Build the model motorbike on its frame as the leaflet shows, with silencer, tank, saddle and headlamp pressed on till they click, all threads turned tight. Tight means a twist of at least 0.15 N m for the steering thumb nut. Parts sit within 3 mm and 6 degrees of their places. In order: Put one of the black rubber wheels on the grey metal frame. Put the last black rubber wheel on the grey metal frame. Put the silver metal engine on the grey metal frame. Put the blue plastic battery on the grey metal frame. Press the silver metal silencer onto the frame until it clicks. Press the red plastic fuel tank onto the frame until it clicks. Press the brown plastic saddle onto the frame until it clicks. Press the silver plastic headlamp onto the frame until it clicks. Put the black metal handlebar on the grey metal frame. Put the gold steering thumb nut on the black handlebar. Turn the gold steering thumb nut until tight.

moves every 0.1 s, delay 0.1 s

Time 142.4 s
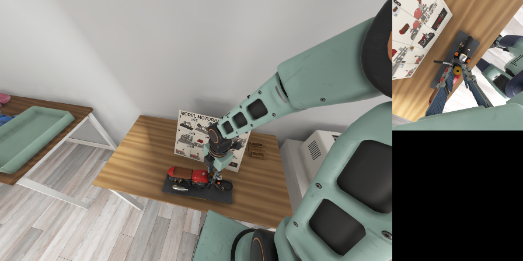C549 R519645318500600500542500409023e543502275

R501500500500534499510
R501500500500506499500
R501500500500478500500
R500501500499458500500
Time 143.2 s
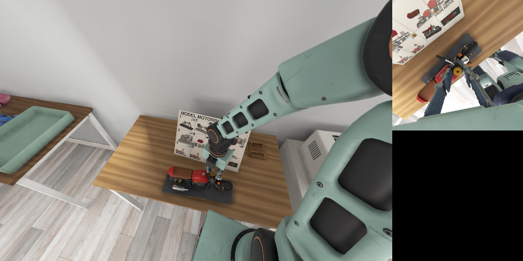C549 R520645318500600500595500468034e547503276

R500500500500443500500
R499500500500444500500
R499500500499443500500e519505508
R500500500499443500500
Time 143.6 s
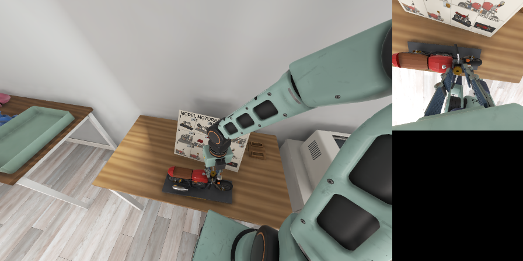C549 R519644318501600500586500551034e553504278

R500500500500443501500
R499500500500444501500
R500500500500443500500
R500500500500444500500e525511510
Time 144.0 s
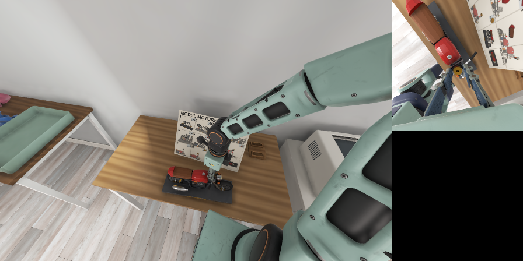C549 R519644318500600500528500596034e561507281

R500500499499443500500
R500500500499444500500
R500500500500444501500
R500501500500443501500
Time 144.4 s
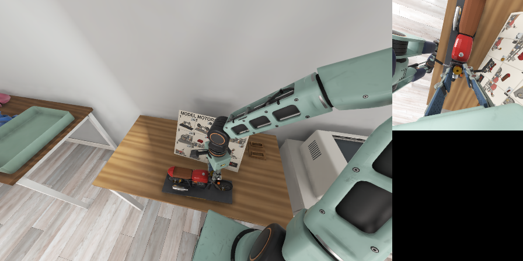C549 R519644318500600500437500577034e574513286

R500501499500443500500
R500500500500444500500
R500500500500444500500e527524511
R501500500500443501500
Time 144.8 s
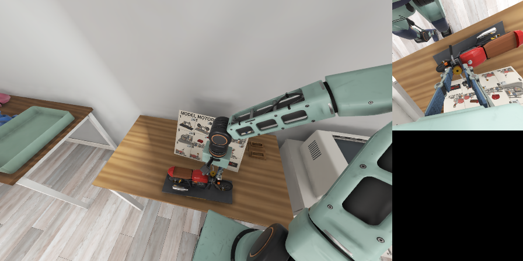C549 R520644318500600500401500513034e585523291

R500500500500443501500
R500500500500444500500
R500500500500445500484
R500500501500453500500
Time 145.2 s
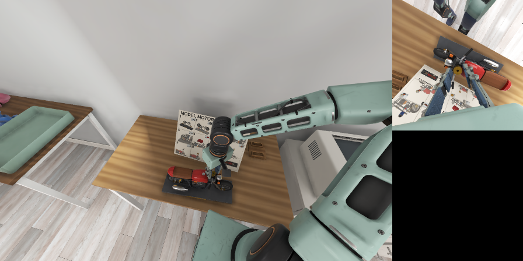C549 R520644318500600500425500434031e594533295

R500500501500463500500
R501500501500480500500
R501500501500494500500
R501500501500499500492
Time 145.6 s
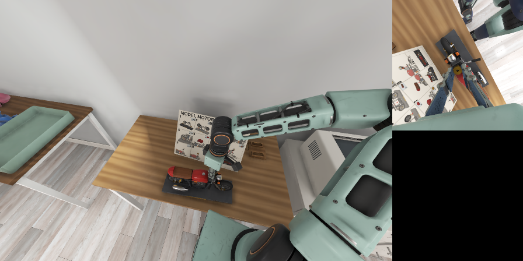C549 R520644318500600500452500412024e596537297

hold
hold
R501500500500516499500e497495500
R501500500500532499500
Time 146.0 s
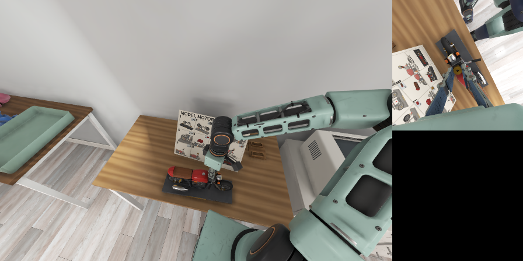C549 R519644318500600500445500416024e596536297

R501500500500545500500
R500500500500553500500
R500501500500558499500
R500501500500559499500e478476491
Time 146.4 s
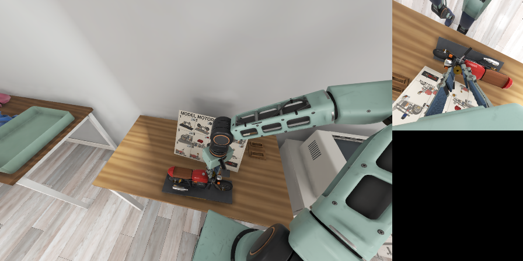C549 R519645318500600500401500487024e589527293

R500501500500558499500
R500501500500557499500
R500501500500556499500
R500501500500556499500
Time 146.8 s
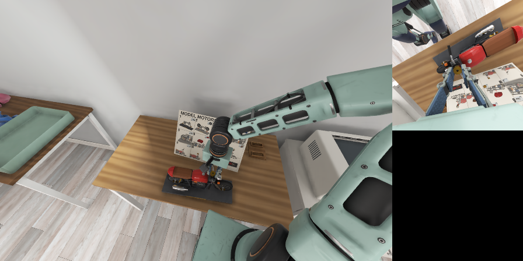C549 R519644318499600500426499567024e579517288

R499501500500557499500
R499501500500557499500e472483491
R499501500500557499500
R499501500500557499500
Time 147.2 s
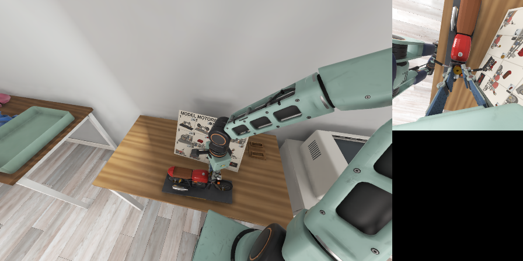C549 R519645318500600500492500600024e567509283

R500501501500557499500
R500501501500557500500
R500501501500556500500
R500501501500557499500
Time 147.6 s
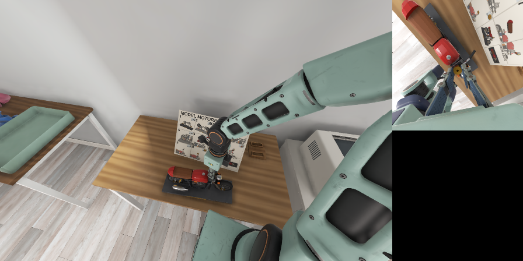C548 R519645318500600500577500563024e556505279

R500501501500556499500e484496495
R501501501500557499500
R501501501501557499500
R501501501501557499500
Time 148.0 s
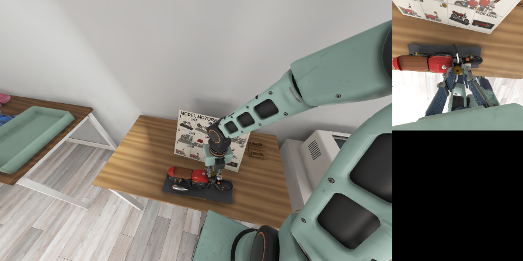C548 R519644318500600500600500492024e550503277

R501501501501556499500
R501501501500557499500
R502501501500557499500
R502501501500555499500
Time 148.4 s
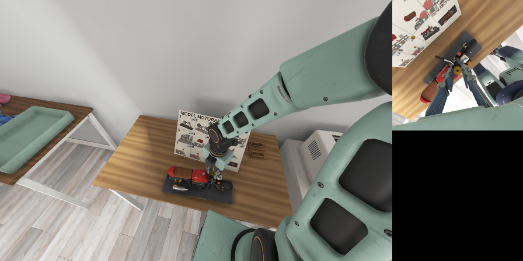C548 R519644318499600500559500419024e544502275

R502501500500547499500
R502501500500533499510
R502501500500506499500e501500503
R501501500500479499500
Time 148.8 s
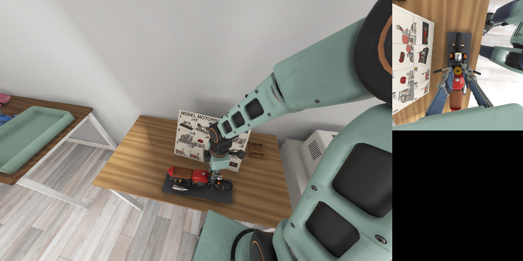C549 R520645318499600500518500402034e542502274

R500500500500459499500
R499500500500448500500
R500500500499443500500
R500500500499442500500
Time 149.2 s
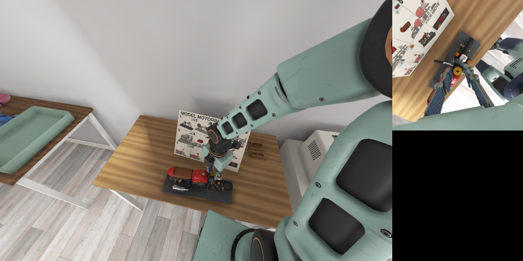C549 R520645318501600500585499447034e545503276

R499500501500444501500e514503504
R500500500500444501500
R500500500500443500500
R499500500500443500500
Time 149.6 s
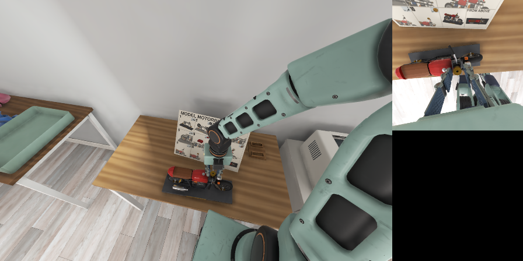C549 R519645318500600500598500520034e551504277

R499500500499444500500e519506507
R500501499499444500500
R500500500500444501500
R500500500500443501500
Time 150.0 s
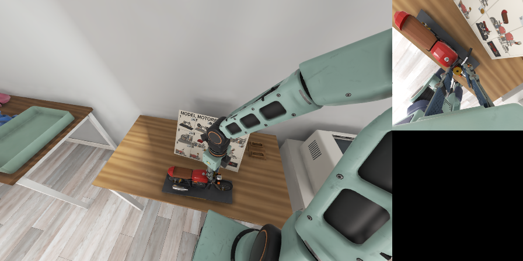C549 R519644318500600500540500592034e559506280

R500500499500444500500e525510511
R500500500500443500500
R500500500500445500500
R500501500500444500500
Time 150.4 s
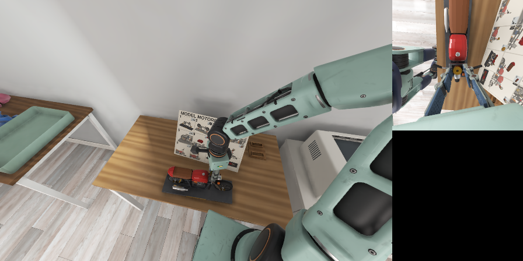C549 R519645318500600500466500594034e570511285

R500501499499444500500
R500500500499444500500
R500500500500444501500e528523511
R500500500500443501500
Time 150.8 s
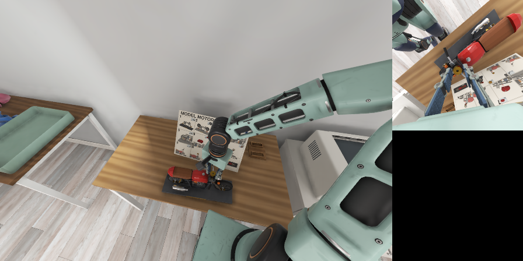C549 R519645318500600500403500526034e582520290

R501500500500443500500
R500500500500444500500
R500500500500443500500
R501500500500446500484e518525509
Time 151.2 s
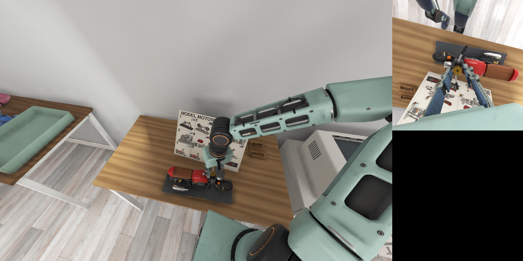C549 R520645318500600500417500444034e591530294

R500500500500453500500
R500500500500464500500
R500500501500480500500
hold
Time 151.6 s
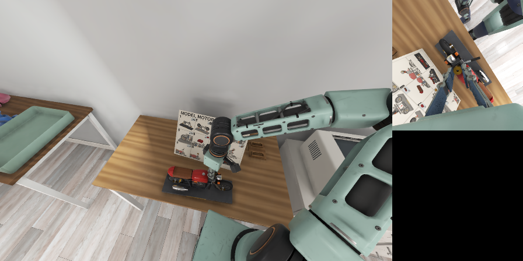C549 R520645318500600500449500414024e596537297

R500500501500500500493
hold
R500500501500503500500
R500500501500515500500
R500500501500530500500
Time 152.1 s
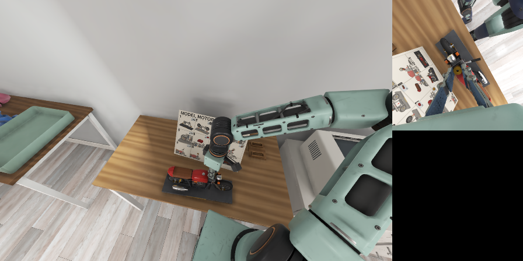C549 R519645318500600500446500416024e595536297

R500500500500544500500
R500500500500553500500e486480493
R500500500500557500500
R500501500500557500500
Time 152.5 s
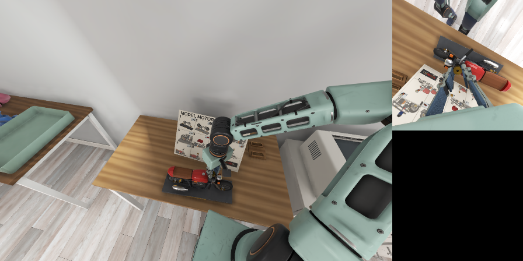C549 R520645318500600500405500469024e589528293

R500501500500557499500
R500501500500557499500
R500501500500557499500
R500501500500558499500e473480490
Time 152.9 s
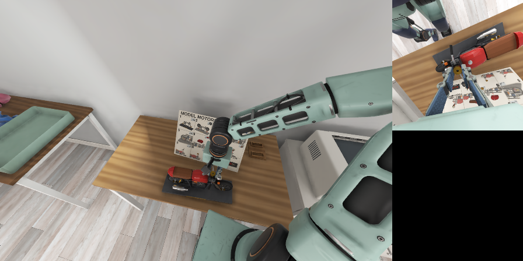C549 R519645318500600500415500552024e578517288

R500501500500557499500
R500501500500557499500
R500501500500557499500
R500501501500557499500
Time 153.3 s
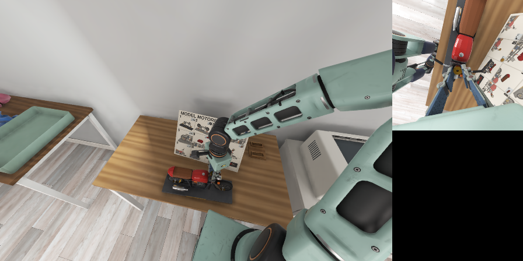C548 R519645318500600500485500599024e567509283

R500501501500557499500
R500501501500557499500
R500501501500556499500e482494494
R501501501500557499500
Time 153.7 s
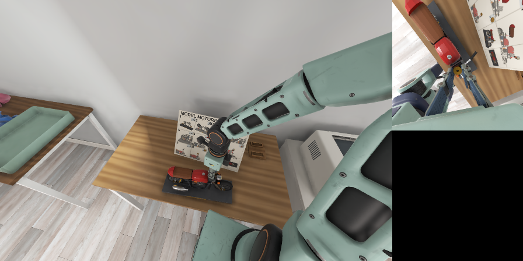C548 R519645318500600500565500576024e557505280

R501501501500558500500
R501501501501555499500
R501501501501547499500
R501501501500539499500
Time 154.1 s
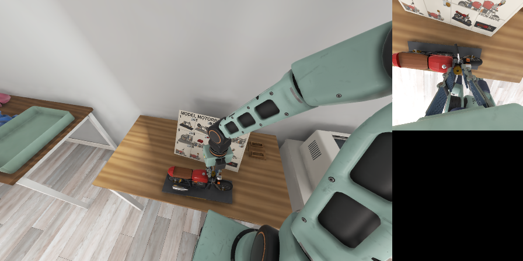C548 R519645318500600500600500502024e550503277

R501501501500532499500
R501501501500529499500
R501501501500529499500
R501501501500529499500
